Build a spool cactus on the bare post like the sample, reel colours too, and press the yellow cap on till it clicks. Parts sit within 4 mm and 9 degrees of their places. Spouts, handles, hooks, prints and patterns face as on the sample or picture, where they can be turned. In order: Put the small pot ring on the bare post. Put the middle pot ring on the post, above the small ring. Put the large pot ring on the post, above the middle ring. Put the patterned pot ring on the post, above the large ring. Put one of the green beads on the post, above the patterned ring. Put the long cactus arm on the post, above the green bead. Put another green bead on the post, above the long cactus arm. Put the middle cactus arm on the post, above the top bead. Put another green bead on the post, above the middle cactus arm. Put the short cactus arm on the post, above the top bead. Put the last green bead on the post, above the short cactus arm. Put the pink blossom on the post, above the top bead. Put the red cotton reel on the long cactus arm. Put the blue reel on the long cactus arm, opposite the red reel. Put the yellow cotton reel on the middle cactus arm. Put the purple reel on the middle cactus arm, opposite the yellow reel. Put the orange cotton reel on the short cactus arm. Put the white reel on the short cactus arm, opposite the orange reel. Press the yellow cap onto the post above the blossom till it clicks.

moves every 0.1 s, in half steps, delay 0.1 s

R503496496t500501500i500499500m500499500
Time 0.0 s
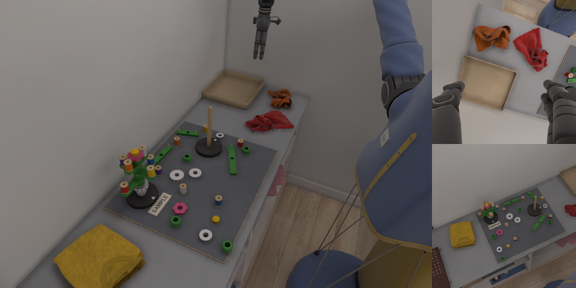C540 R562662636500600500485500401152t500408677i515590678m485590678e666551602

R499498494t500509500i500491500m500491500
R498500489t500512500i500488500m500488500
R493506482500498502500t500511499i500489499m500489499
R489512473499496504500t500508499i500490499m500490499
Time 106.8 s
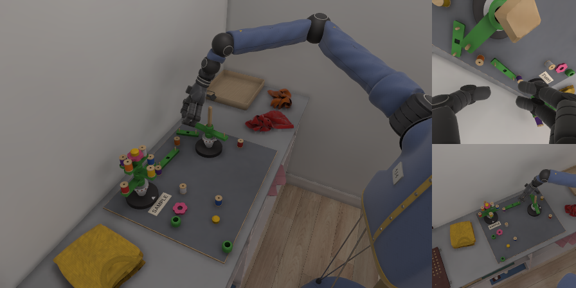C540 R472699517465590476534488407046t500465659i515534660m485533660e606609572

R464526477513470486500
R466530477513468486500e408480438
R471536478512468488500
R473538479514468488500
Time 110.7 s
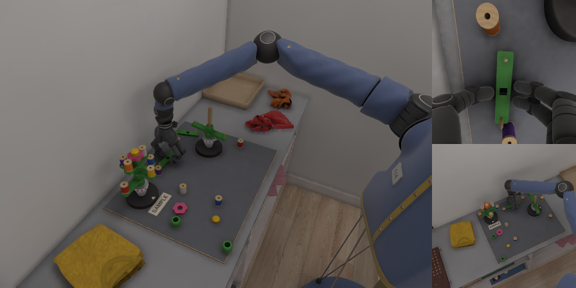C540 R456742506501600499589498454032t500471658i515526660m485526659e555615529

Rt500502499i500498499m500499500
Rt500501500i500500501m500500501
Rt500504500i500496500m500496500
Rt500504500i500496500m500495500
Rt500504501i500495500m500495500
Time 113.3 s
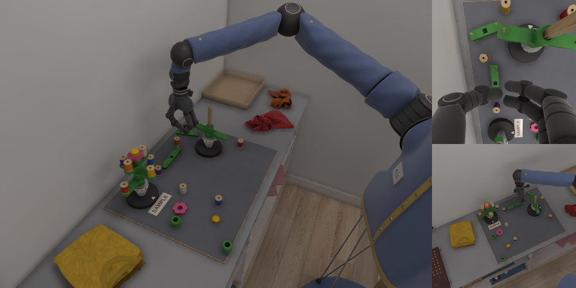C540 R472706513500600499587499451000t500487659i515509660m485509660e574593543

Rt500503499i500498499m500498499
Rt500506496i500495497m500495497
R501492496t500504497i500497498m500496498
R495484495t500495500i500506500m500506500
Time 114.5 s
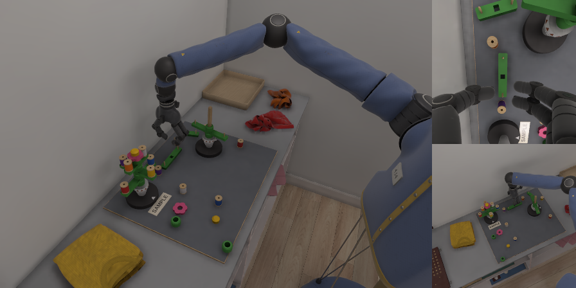C540 R460722507503600499591497459032t500472659i515526660m485526660e560604532

R504552499502496502500
R503532496500498502500
R502516498
R502506498
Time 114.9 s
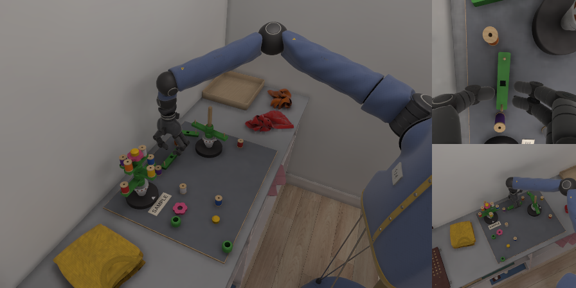C540 R460733508502600500592498461032t500472658i515526660m485526660e559608533

hold
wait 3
R502498498
hold
hold
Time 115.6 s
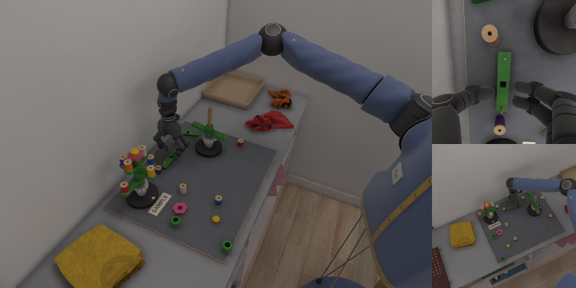C540 R460734508501600500592498461032t500472658i515526660m485526660e560609533

hold
R500506498
R500518498
R500530498
R500532498
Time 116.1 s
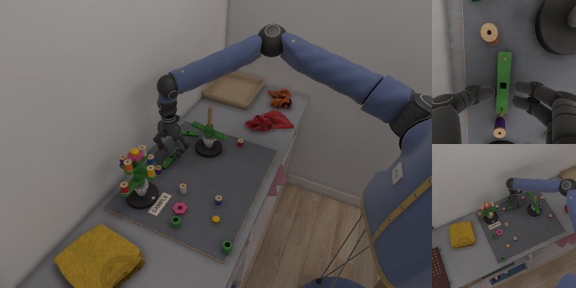C540 R460736508502600500592498461032t500472658i515526660m485526660e559610533

R502524498
R502514498
hold
hold
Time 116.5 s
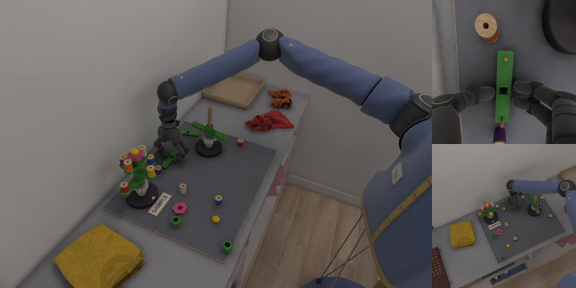C540 R460742508502600500592498461032t500472658i515526660m485526660e558614532

hold
hold
Rt500505500i500496500m500496500
Rt500506500i500495500m500495500
Ri500495500m500495500
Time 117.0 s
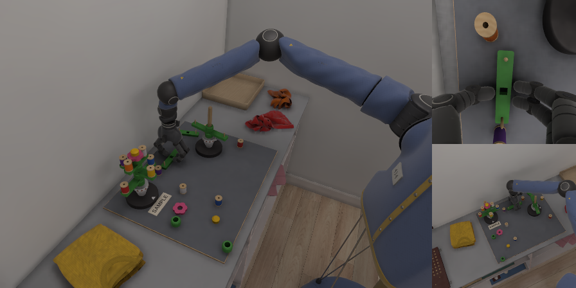C540 R460742508501600500592498461027t500475658i515524660m485524660e558614532

Rt500503500i500495500m500495500
Rt500502500i500495500m500495500
Rt500499499i500499499m500499499
Rt500502498i500497498m500497498
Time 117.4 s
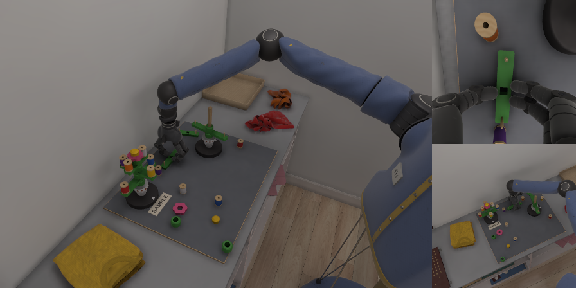C540 R460742508501600500592499461021t500477659i515520661m485520661e558614532

Rt500506496i500495497m500495497
Rt500507496
R502486498t500509496i500493497m500493497
R504470499
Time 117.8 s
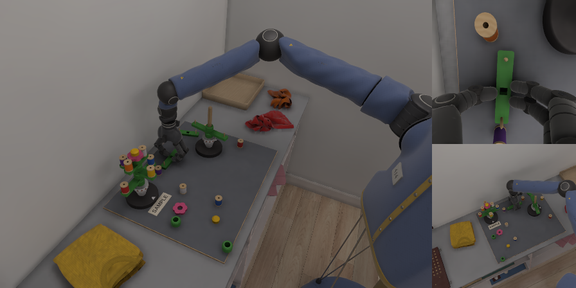C540 R460742508502600500592498461021t500477658i515520660m485520660e558614532

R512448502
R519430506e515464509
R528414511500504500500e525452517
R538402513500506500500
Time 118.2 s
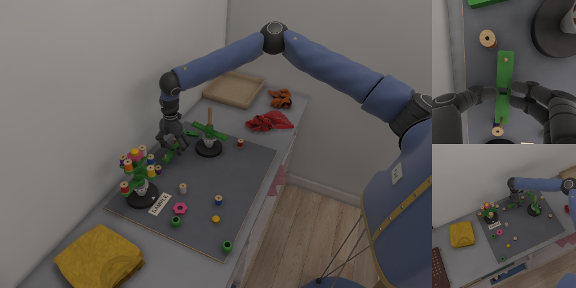C540 R463731509501600500592499461021t500477659i515520660m485520660e561608535

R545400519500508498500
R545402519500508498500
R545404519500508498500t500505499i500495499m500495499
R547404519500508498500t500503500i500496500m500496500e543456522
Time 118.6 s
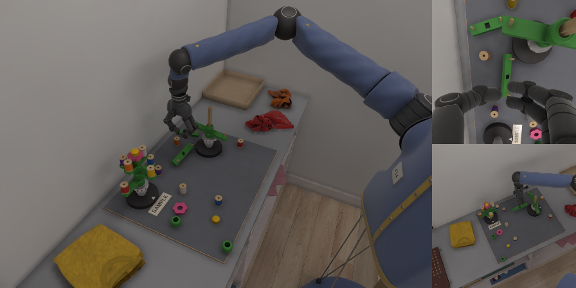C540 R473707514500600500589500455006t500485655i515513657m485513657e575594544

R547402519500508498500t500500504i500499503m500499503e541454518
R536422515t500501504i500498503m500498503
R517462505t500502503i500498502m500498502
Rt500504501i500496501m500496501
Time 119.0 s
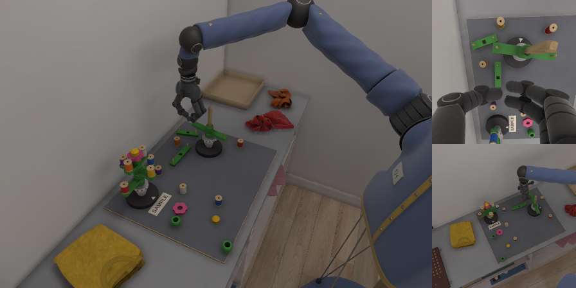C540 R480692517500600500587499452002t500487659i515511660m485511660e582586548

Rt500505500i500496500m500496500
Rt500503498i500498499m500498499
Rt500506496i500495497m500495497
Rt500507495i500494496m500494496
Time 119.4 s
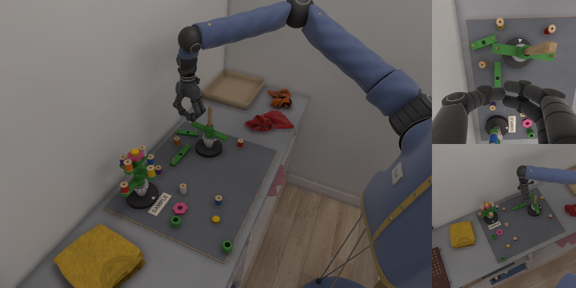C540 R480693517501600500587499451000t500492657i515507659m485507659e582586548

R501490496t500502498i500499498m500499498
R496482491t500490501i500510501m500510501e492486486
R483482481t500482503i500517502m500517502e481474470
R470490466500498500500t500481503i500518502m500518502e467482459
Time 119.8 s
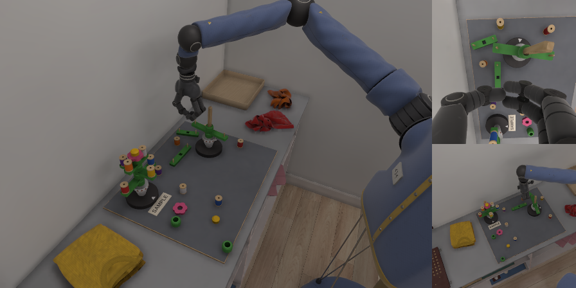C540 R478690516501600500587499451007t500485657i515514659m485514659e581583545

R459516456e453506457
R456542453500498500500t500494500
R464568463500498500500
R476582475500496502500i500501500m500501500
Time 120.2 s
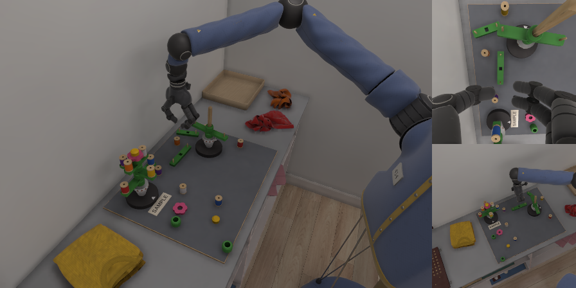C540 R469699507502600500588498453031t500473659i515526660m485526660e571586536

R487590483
R492592486500498502500
R496588489500498502500
R498580491500498502500
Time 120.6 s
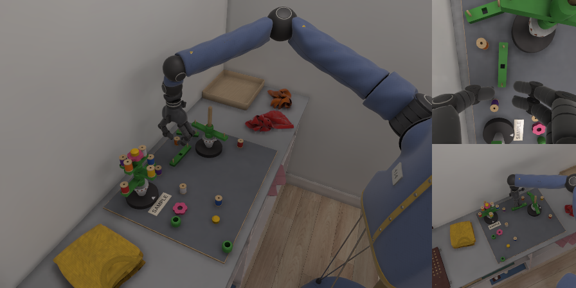C540 R467717504502600499589498455031t500472659i515526660m485526660e566595536

R499566496500498502500
R499552496
R501536496
R501520496
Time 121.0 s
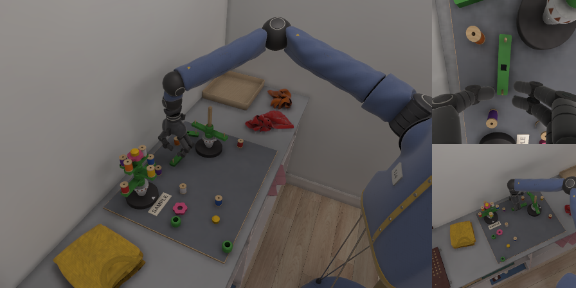C540 R466731504502600499590498456031t500472659i515526660m485526660e563604535

R502508498
R502502498
hold
hold
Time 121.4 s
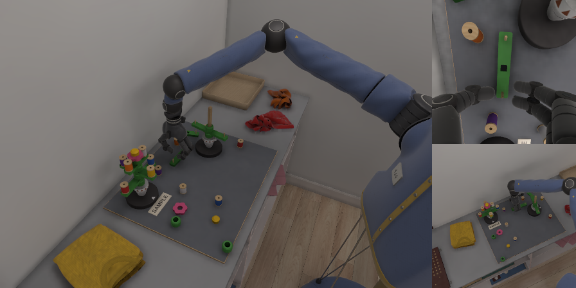C540 R466734504501600499590499456031t500472659i515526660m485526660e562607536

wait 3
R500508498
R500520500
R500528500
R498530498
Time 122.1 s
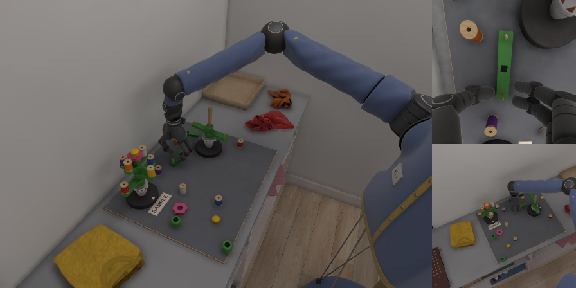C540 R466736504501600499590498456031t500472659i515526660m485526660e562608536

R500524498
R502514498
R502502498
hold
